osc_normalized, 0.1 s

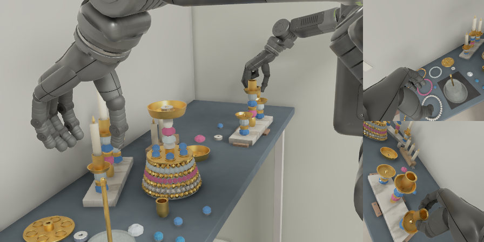R 391 -608 131, 0 0 -100, 88 47 0, 22, tips 15 28 124, 24 65 125, 7 65 125, -10 42 56, -22 41 51. L 327 433 337, 0 -20 -98, -100 0 0, 47, tips 15 -16 124, 21 -78 126, 4 -78 125, -12 -78 122, -27 -80 109. Base. Camera 13 841 518, 40 -86 -32, -91 -41 -5

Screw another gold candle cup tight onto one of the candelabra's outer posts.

[-0.023, -0.004, -0.007, 0.000, 0.000, 0.000, 0.85, 0.000, 0.000, 0.000, 0.000, 0.000, 0.000, 0.000, 0.000, 0.000, 0.000, 0.000, 0.000, 0.000, 0.000, 0.000, 0.000, 0.000, 0.000, 0.000, 0.000, 0.000, 0.01, 0.000, 0.000, 0.000, 0.000, 0.000, 0.000, 0.000, 0.000, 0.000, 0.000, 0.000, 0.000, 0.000, 0.000, 0.000, 0.000, 0.000, 0.000]
